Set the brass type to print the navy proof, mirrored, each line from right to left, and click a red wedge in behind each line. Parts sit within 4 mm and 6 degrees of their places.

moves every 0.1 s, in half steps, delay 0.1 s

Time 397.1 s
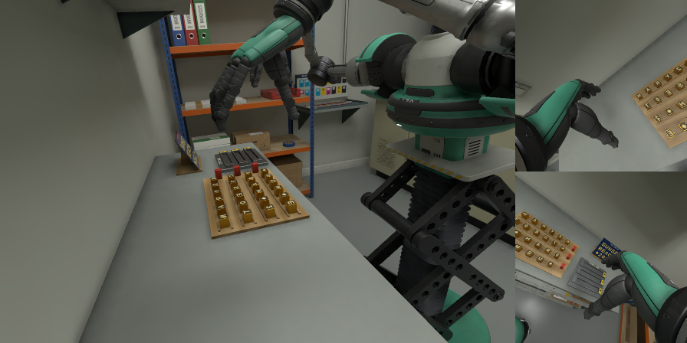C522 R512510465499600500402499479096t515488623i521606624m504606625r487607622l472604602e567508535 L500518350499600500598500520096t515512623i521394624m504394625r488393622l472396602e581511304

hold
Rm500498500
Ri498500500m500481499r500489501l500498501
Ri496500500m500456485r500458494l502476507
Ri495500500m502446462r502437467l506446496
Rm502460457r503451448l507440468
Ri498500500m502484470l505463455
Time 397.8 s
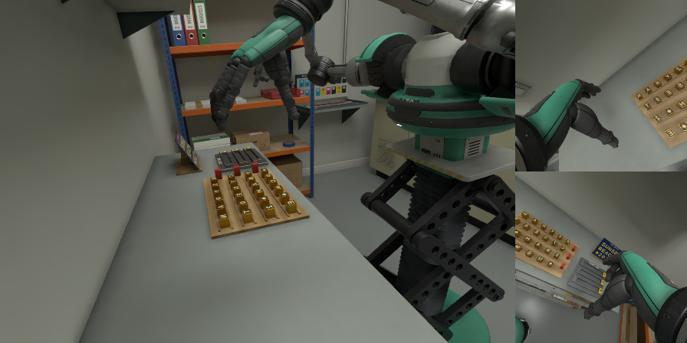C522 R512510465499600500402499479075t515488623i517605624m505552598r489549601l476561605e567508535 L500518350500600500598500520096t515512623i521394624m504394625r488393622l472396602e581511304

Rl501490466
Rm500499494l500500486
Ri500499500m500500496r500501495l500501494
R500508487t500506501i500494501m500500497 L512500490
R498520465t500511501i500489501 L528502476
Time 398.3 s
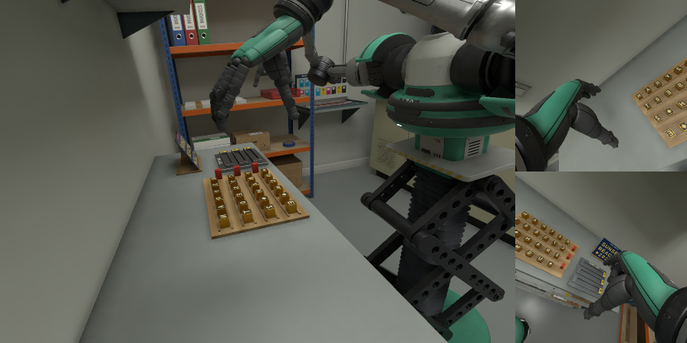C522 R512510465499600500402499479071t515488623i515604624m506544575r490540568l479538561e567508535 L501518350500600500598500520096t515512623i521394624m504394625r488393622l472396602e581511304

R494536438t500512501i500486501r500500499 L547504459
R491550414500498500500t500513500i500486500 L563504445
R491558401500496500500t500512500i500487500 L575506435
R491560398t500513500i500487500 L578506433
R491560401500498500500t500513500i500488500 L577504435
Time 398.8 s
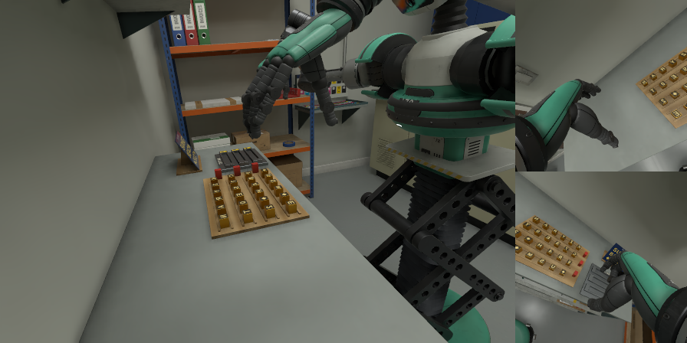C522 R510522446500600500403500478040t515508624i515582625m506544575r490540566l479539560e555513526 L515519338499600500598501520096t515512623i521394624m504394625r488393622l472396602e595512296

R491560401499498502500t500511500i500488500 L577504436
R491562401499496502500t500509500i500495500 L577504436
R491564402t500508500i500496500e457524427 L577504435501500498500
R492570408500498500500t500504499i500493499m500500499l500500499 L575504435
R493576415500498500500t502522494i503474492m500500497r500500497l500501498 L570504440
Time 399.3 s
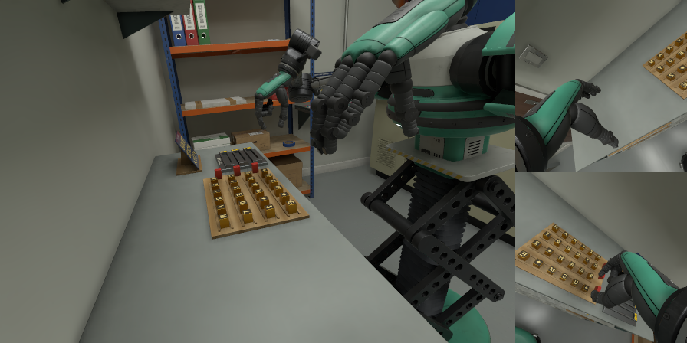C522 R507538421500600500403500476018t515523624i516570625m506544574r490540566l479539560e541521508 L534521321499600500598501520096t515512623i521394624m504394625r488393622l472396602e625508289

R493586431t500501500i500499500m500500501r499500500l501500500 L560504450
R494594452497498501500t501514497i501490497m500500499r500500499l501500499 L545502463
R497584476497498501500t499491503i498514504m500500502r500500501l500500501 L527502478
R499564493r500500501
R500538500t499490502m500500501l500500501
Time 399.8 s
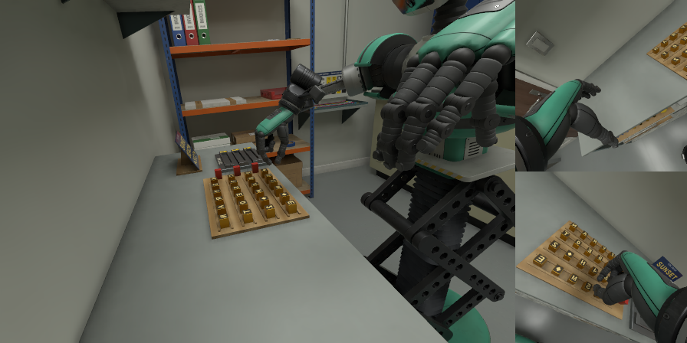C522 R506559407500600500403500474005t516532623i516562624m506544574r490540565l479539559e538530497 L546522312500600500598500520096t515512623i521394624m504394625r488393622l472396602e648499293

R499518502
Ri500501500
hold
L500498500
R500510500
R497530501e504504505
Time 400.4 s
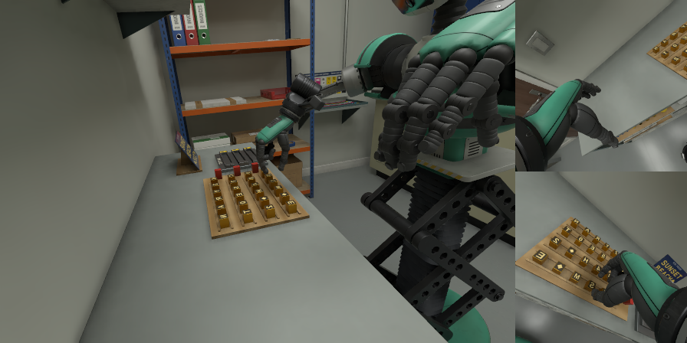C522 R506563407500600500403500474015t515525624i515568626m506544574r490540566l479539560e539532497 L546522312500600500598500520096t515512623i521394624m504394625r488393622l472396602e648499294

R496544500
R497544501
R500532500
R500514500
hold
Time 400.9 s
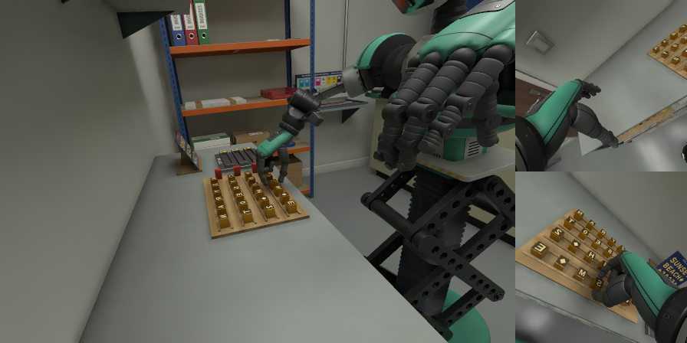C522 R506572407500600500403500474016t515525624i515568626m506544574r490540566l479539560e541535498 L546522312500600500598500520096t515512623i521394624m504394625r488393622l472396602e648499294

hold
Rt500504500i500496500
Rt500505500i500494500
Rt500505500i500494500
Rt500505500i500494500
Rt500502500
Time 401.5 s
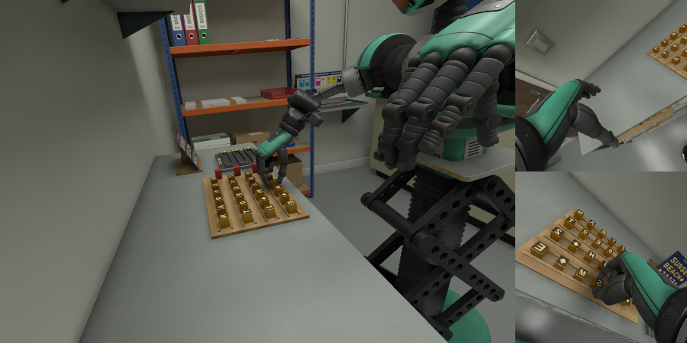C522 R506572407500600500403500474008t515530625i515563626m506543574r490540566l479539560e541535498 L546522312500600500598500520096t515512623i521394624m504394625r488393622l472396602e648499294

Rt501506498i501493498m500500499r500500499l500500499
Rt501512496i502487495m500500497r500500497l501500497
Rt502518494i503483493
R500494500m500500497r500500497l501501497
R500474500m500500497r500500497
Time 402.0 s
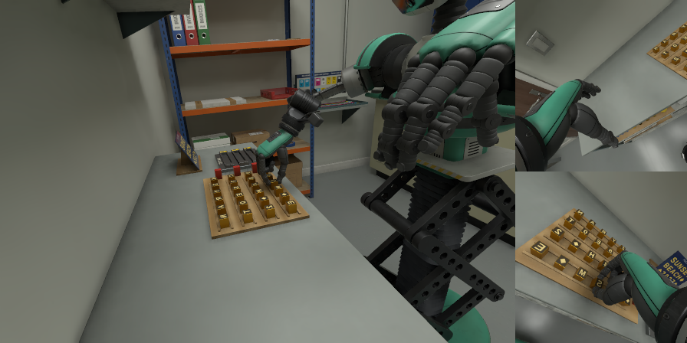C522 R506572407500600500403500474006t515531624i516560625m506544572r490540563l479539557e541535498 L546522312500600500598500520096t515512623i521394624m504394625r488393622l472396602e648499294

R499450502m500500497l500500498
R496434507t501518494m500500497r500500497l500500498
R490430519
R474446545m500500497r500501497l500501498
R460466572502500501500e519472558
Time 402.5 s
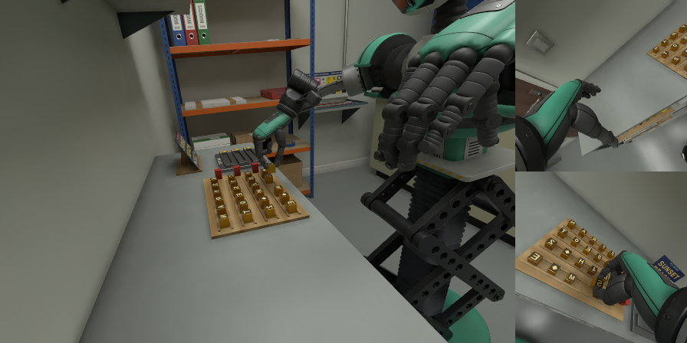C522 R504559410500600500404500474006t515531624i516561625m506544568r490540559l479540554e539531499 L546522311500600500598500520096t515512623i521394624m504394625r488393622l472396602e648499294

R449486588t502517495i503483494m500500497r500501498l500501498e531474570
R445494595
R444500597m500501498r500501499l500501499
R444500597
R444500597499502502500
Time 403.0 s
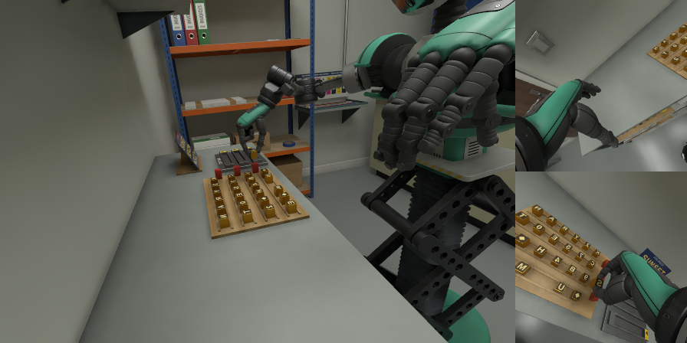C522 R491556433500600500404500474006t515531624i516561625m506545564r490542557l478542551e547526515 L546522312500600500598500520096t515512623i521394624m504394625r488393622l472396602e648499294

R444500597m500500499r499501499
R444498597
R444498597
R447500596e528480528
R445500595501500503500
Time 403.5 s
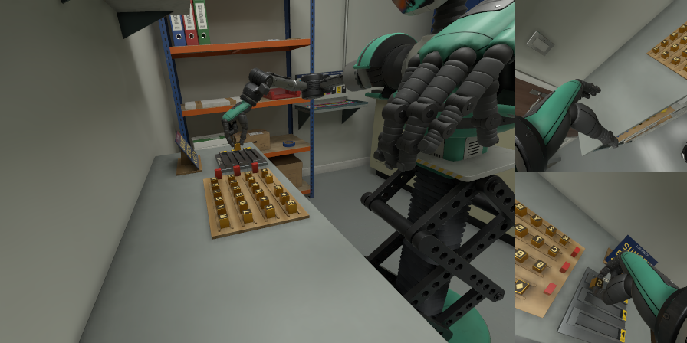C522 R476556457499600500403499474006t515531624i516561625m506545563r489543556l478542551e556522526 L546522312500600500598500520096t515512623i521394624m504394625r488393622l472396602e648499294

R444498597
R446502594
R452510586
R461520570
R475530543
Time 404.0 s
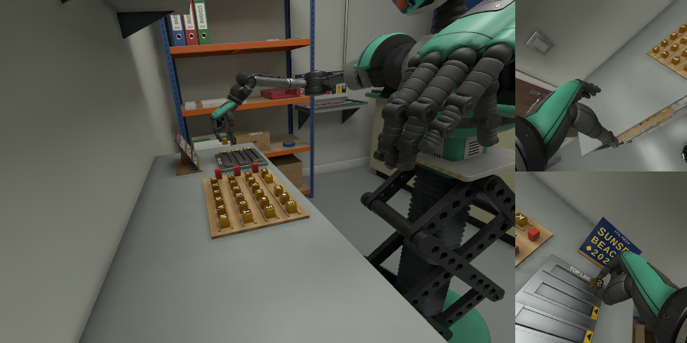C522 R463557481498600500403498474006t515531624i516561625m506545563r489543556l478542551e560519529 L546522312500600500598500520096t515512623i521394624m504394625r488393622l472396602e648499294

R488532519t503517494
R498522504
hold
hold
hold
hold
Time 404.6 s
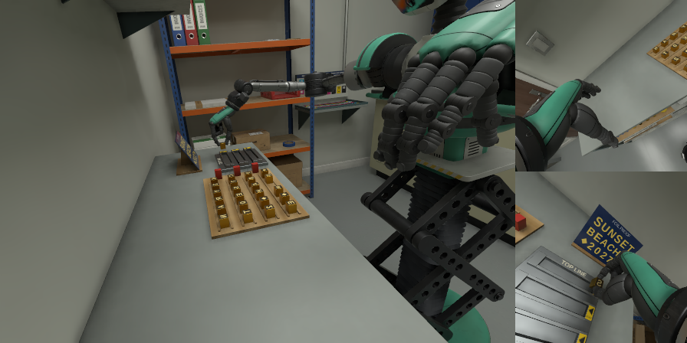C522 R461562485498600500403498475006t516532624i516561625m506545563r489543556l478542551e560521529 L546522312500600500598500520096t515512623i521394624m504394625r488393622l472396602e648499294

R501506503
R503512504
R503518504
R502518501
R499520502
R499518502
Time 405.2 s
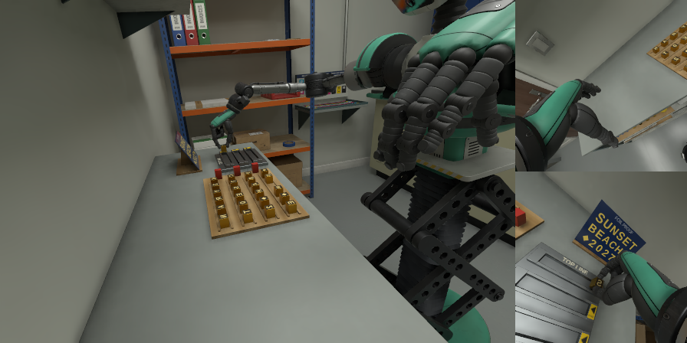C522 R461566485498600500403498475006t516532624i516561625m506545563r489543556l478542551e561521530 L546522312500600500598500520096t515512623i521394624m504394625r488393622l472396602e648499294

R499518502
R501514503
R501508503
hold
hold
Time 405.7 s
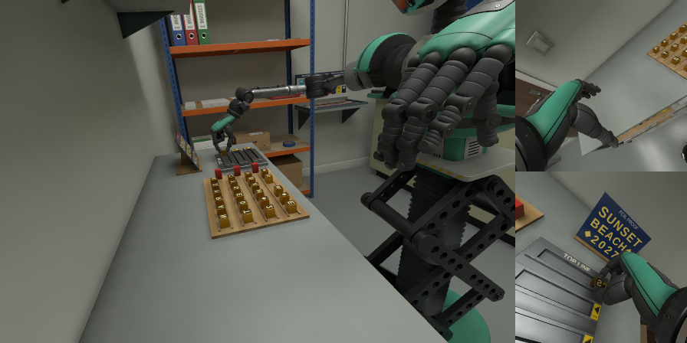C522 R461570486498600500403498475006t516532624i516561625m506545563r489543556l478542551e561522529 L546522312500600500598500520096t515512623i521394624m504394625r488393622l472396602e648499294

R500500500t502513497i501487496
R500502500t500504499i500496499
Rt500499500i500501500
hold
Rt500498500i500501500 L500500500
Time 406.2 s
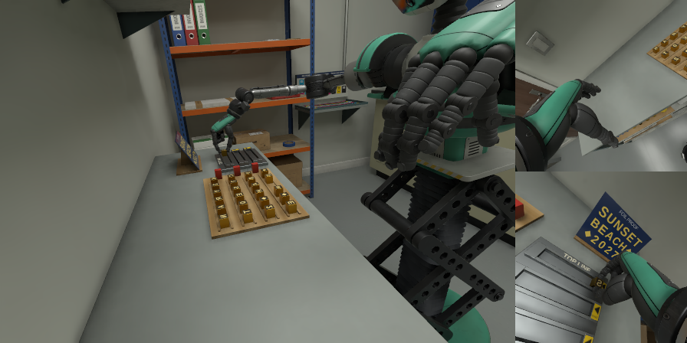C522 R461570486497600500403498475008t516530624i516562626m506545563r489543556l478542551e561522529 L546522312500600500598500520096t515512623i521394624m504394625r488393622l472396602e648499294

R500494500t500498500i500502500
R500474500t500495500i500505500m500500502r500499501l500499501
R505452496t500497500r501497503l500500503
R518444474i499503500m500498507r500498506l500499504
R532452447m500498508e502482505
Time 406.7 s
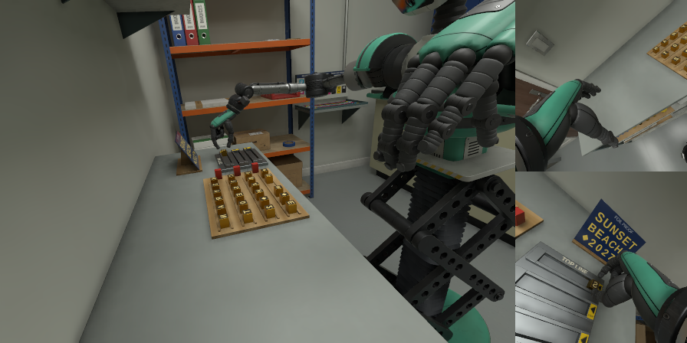C522 R461564485497600500403498475015t516526624i516568626m506545565r490540558l478541553e561521530 L546522312500600500598500520096t515512623i521394624m504394625r488393622l472396602e648499294

R547470423m500499507r500500503l501498504
R557490410m500501504r500500502
R561500401499500497500m500500502r500500502l501499503
R560502398m500501502r500500502
R562502399r500500502
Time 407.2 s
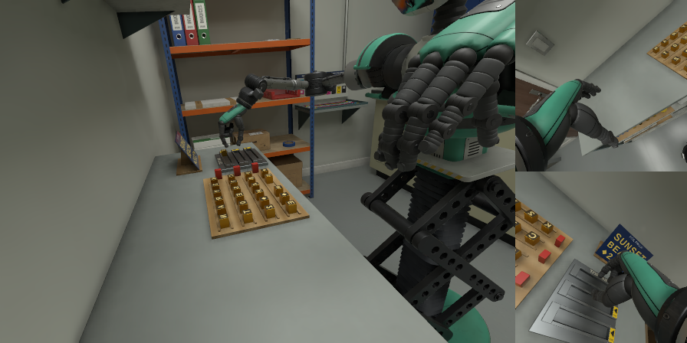C522 R474559464498600500403498475015t515526624i515568626m507543573r490540564l479539558e561520530 L546522311500600500598500520096t515512623i521394624m504394625r488393622l472396602e648499294

R562502399r500500502l500500501
R561502401
R561502401499498497500
R562502399e458518451
R561502401e456516443
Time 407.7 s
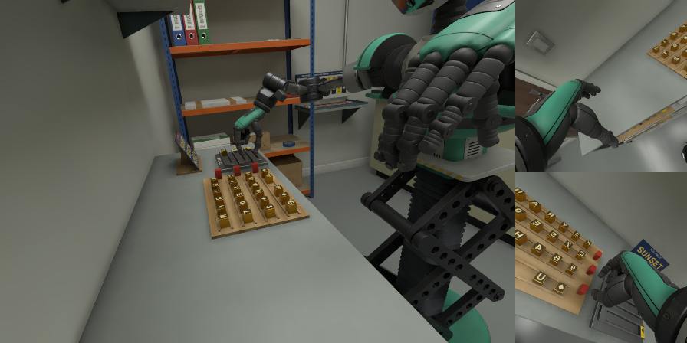C522 R490560439499600500403499474015t515526624i515568626m507544574r490540566l478539560e553525522 L546522312500600500598500520096t515512623i521394624m504394625r488393622l472396602e648499294

R557502406
R551508416
R535516442
R520524470
R507520490
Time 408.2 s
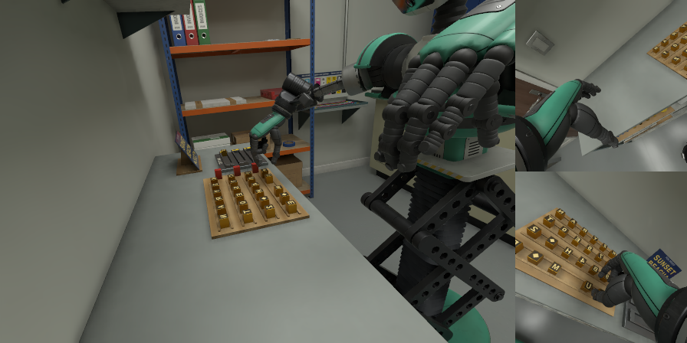C522 R502563418499600500403499474015t515526624i515568626m507544574r490540566l478539560e544530508 L546522311500600500598500520096t515512623i521394624m504394625r488393622l472396602e648499294

hold
hold
hold
R500514500
R500530500
R502536501
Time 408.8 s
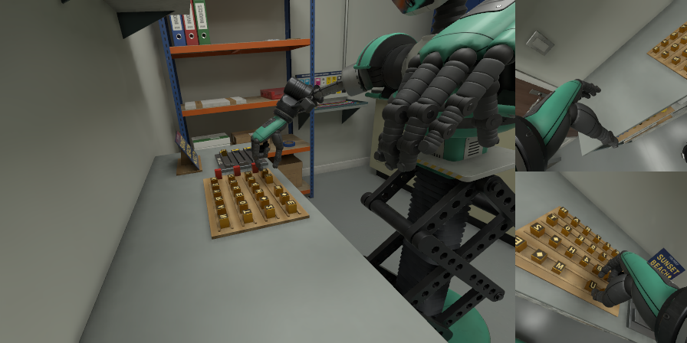C522 R503565418500600500403500474015t515526624i515568626m507544574r490540566l478539560e544532507 L546522311500600500598500520096t515512623i521394624m504394625r488393622l472396602e648499294

R502532501
R500518500
hold
R500500500
hold
Rt500502500i500496499
Rt499504500i500494500
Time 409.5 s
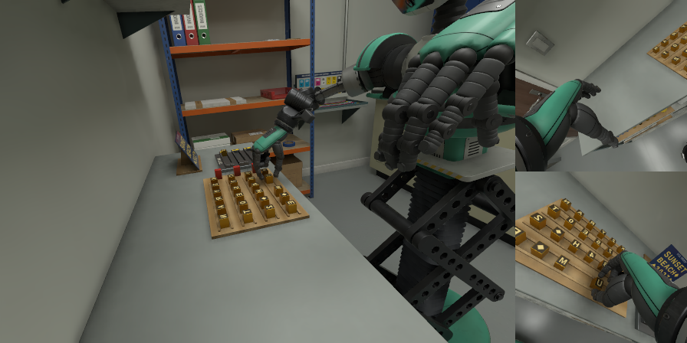C522 R503572418500600500403500474015t515526624i515568626m507544574r490540566l478539560e545534508 L546522311500600500598500520096t515512623i521394624m504394625r488393622l472396602e648499294

R500500500
Rt499504500i500495500
Rt500504500i501494500
Rt501500500i500497499
Rt501506498i501492497m500500499r500500499l501500499
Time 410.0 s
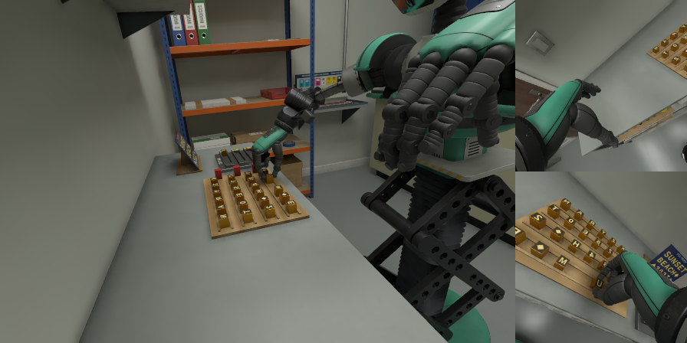C522 R503572418500600500403500474008t514530624i515562626m507544574r490540566l478539560e545534508 L546522311500600500598500520096t515512623i521394624m504394625r488393622l472396602e648499294

Rt501513496i502486495m500500497r500500497l501500497
R500496500t502518494i503484494
R500478500m500500497r500500497l501500497
R499456502i503484494m500500497r500500497
R497438505m500500497l501500498e490470502
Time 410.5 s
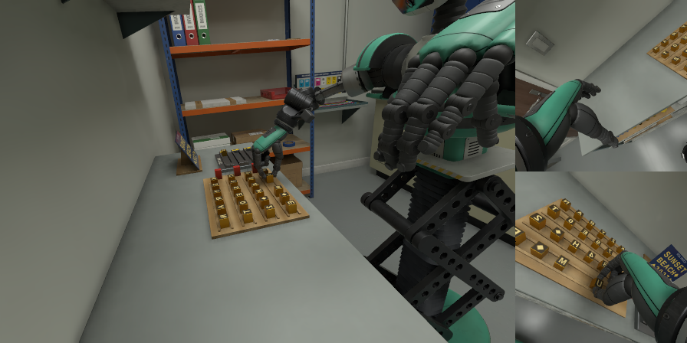C522 R503571418500600500403500474006t515531624i516560625m507544571r490540563l479539557e545534508 L546522311500600500598500520096t515512623i521394624m504394625r488393622l472396602e648499294

R490432515m500500497r500500497l500500498 Le501506498
R474444541
R459466564m500500497r500501497l500500498
R447484583
R444496588t502516495m500500497r500501498l500501498
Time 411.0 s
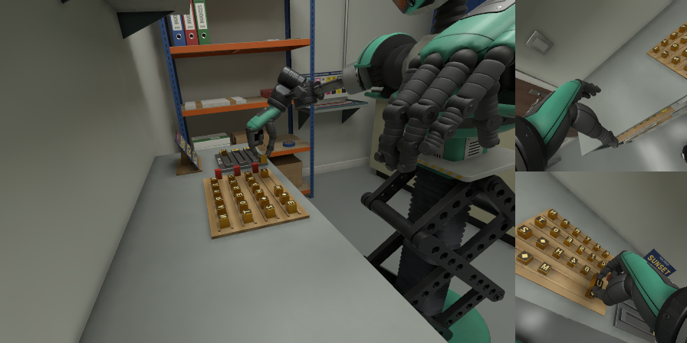C522 R498557425499600500403499474006t515531624i516560625m507544567r490540559l479539554e546527512 L546522311500600500598500520096t515512623i521394624m504394625r488393622l472396602e648500293

R443498592502502501500
R443498590m500501497r500501499l500501499
R442500589
R442500589499500502500e529480531
R443500590r499501499l500501499e526480527
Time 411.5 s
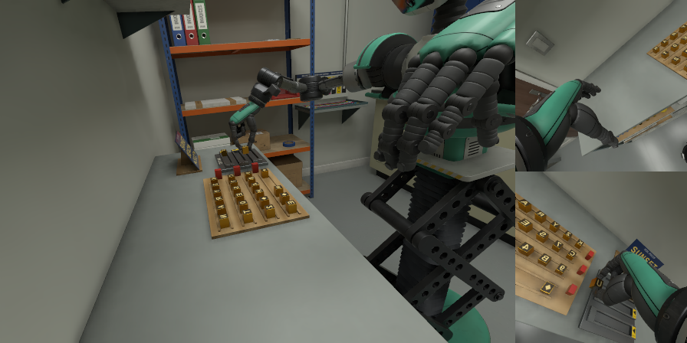C522 R483557448499600501403499475007t515531624i516560625m507545563r490541557l478541552e555523524 L546522311500600500598500520096t515512623i521394624m504394625r488393622l472396602e648500293

R443500590501500503500e521486520
R443500590e517488516
R443502587
R449508579499502502500
R459520564
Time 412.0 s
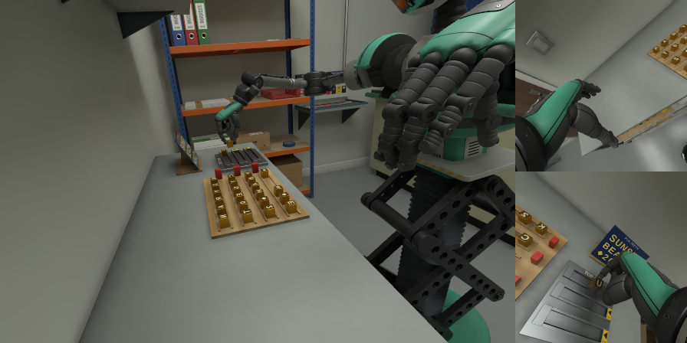C522 R468557471498600501403498474007t515531624i516560625m507545562r490542556l478542551e560520529 L546522312500600500598500520096t515512623i521394624m504394625r488393622l472396602e648500293

R474530541
R488530519
R498522504
hold
hold
